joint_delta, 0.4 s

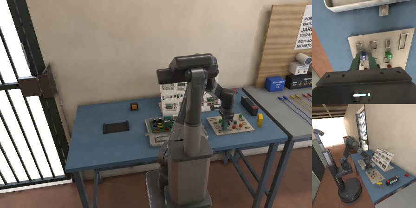R joints 43 43 85 0 52 49, 392 -395 852, 0 0 -100, 100 -3 0, 24. Torso joints 410. Base. Camera -721 185 1771, 84 -12 -53, -16 -99 -3

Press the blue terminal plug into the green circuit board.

R500500500500501500476 B500500500
